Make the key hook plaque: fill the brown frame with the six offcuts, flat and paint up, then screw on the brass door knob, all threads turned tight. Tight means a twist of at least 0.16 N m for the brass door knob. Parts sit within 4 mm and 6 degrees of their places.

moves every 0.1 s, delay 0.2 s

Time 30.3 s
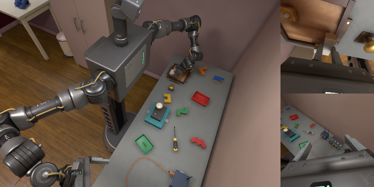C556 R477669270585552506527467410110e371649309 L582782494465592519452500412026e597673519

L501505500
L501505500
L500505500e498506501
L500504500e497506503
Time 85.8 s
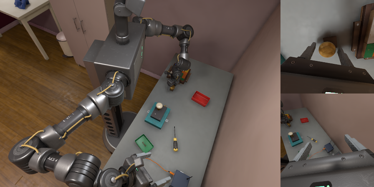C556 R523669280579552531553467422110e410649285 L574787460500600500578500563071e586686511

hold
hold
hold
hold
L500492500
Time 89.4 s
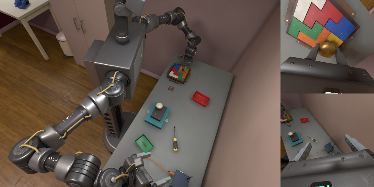C556 R523668280579552531553467422110e410649285 L609781512500600500510500600050e572673543

L499504500
L499504500
L500499500
hold
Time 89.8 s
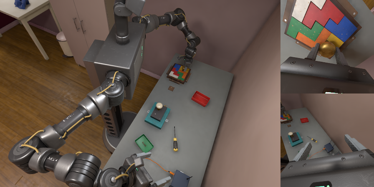C556 R523669280579552531553467422110e410649285 L609782512500600500510500600050e572674542

hold
hold
hold
hold
L500500500500522500506
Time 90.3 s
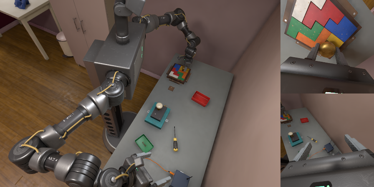C556 R523668280579552531553467422110e410649285 L609782512500600500510500600050e572674543

L500500500500543500500
L500500500500553500500
L500499500500554500500e505491496
L500499500500554500500
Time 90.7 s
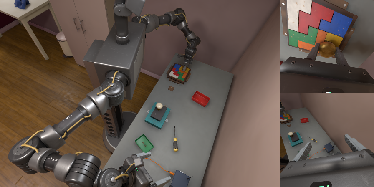C556 R523668280579552531553467422110e410649285 L609782512500600500556500583051e573673542

L500500500500553500500
L500500500500554500500
L500500500501554500500e502500498
L500500500501553500500
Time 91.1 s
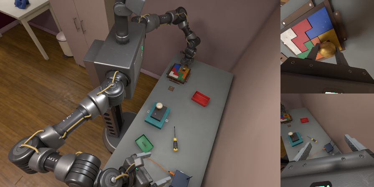C556 R523668280579552531553467422110e410649285 L609782512500600500600500509051e575670540

L500500500500553500500e499501501
L500500500500554500500e499502501
L499499500500554500500
L499499500500554500500e499500501
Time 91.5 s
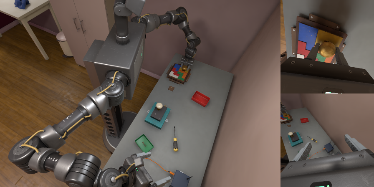C556 R523669280579552531553467422110e410649285 L609782512500600500577500436051e575670540

L500500500500554500500
L500500500500554500500e500502500
L500500500500553500500
L500500500500554500500e499502501
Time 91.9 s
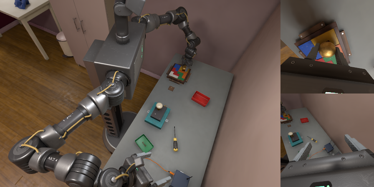C556 R523669280579552531553467422110e410649285 L609782512500600500519500402051e575670540

L500500500500554500500
L500500501500554500500e500500500
L500499501500553500500
L500499501500553500500e498501502
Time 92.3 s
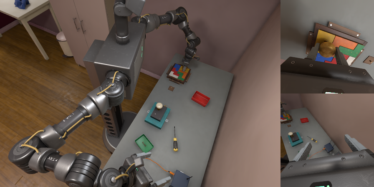C556 R523668280579552531553467422110e410649285 L609782512500600500444500417051e575670540

L500500500500554500500
L500500500500554500500e500502500
L500500500500554500500
L500500500500553500500
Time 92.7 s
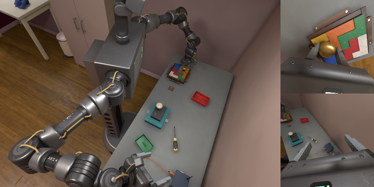C556 R523668280579552531553467422110e410649285 L609782512500600500402500481051e575670540

L500500500500550500500
L500499500500536500500
L500499500500520500500
hold
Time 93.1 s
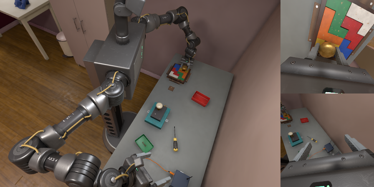C556 R523669280579552531553467422110e410649285 L609782512500600500413500549051e576668539

L500499500500502500500
hold
hold
L500500500500477500510
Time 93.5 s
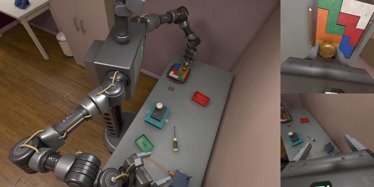C556 R523668280579552531553467422110e410649285 L609782512500600500415500553051e576668539

L500500500500454500508
L500500500500444500500
L500500500500443500500
L500500501500442500500
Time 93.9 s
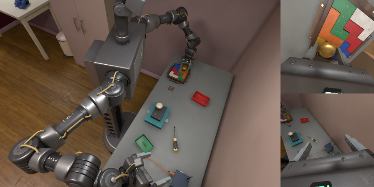C556 R523668280579552531553467422110e410649285 L609782512500600500400500503059e574670541

L499500500500443500500
L500500500500443500500
L500500500500444500500
L500500500500444500500
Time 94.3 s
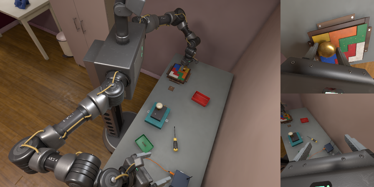C556 R523668280579552531553467422110e410649285 L609782512500600500431500427059e572674543

L500500500500444500500e498505501
L500500500500443500500
L499500500500442500500
L499500500500443500500
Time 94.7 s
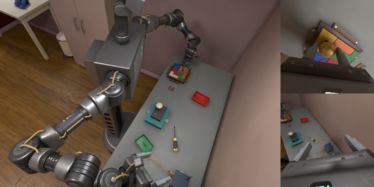C556 R523668280579552531553467422110e410649285 L609782512500600500507500400059e570677543

L500500500500444500500
L500500500500443501500
L500500500500443500500
L500500500500443500500e499504500
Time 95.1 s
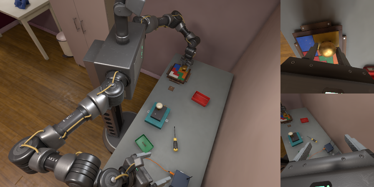C556 R523668280579552531553467422110e410649285 L609782512500600500585500447059e568681544

L500500500500443500500
L501500500500443500500
L500500500500443500500
L500500500500443500500
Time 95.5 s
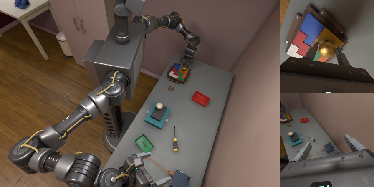C556 R523669280579552531553467422110e410649285 L609782512500600500599500517059e567683545

L499500500500443500500
L500500500500444500500
L500500500500443500500
L500500500500443500500e499504499
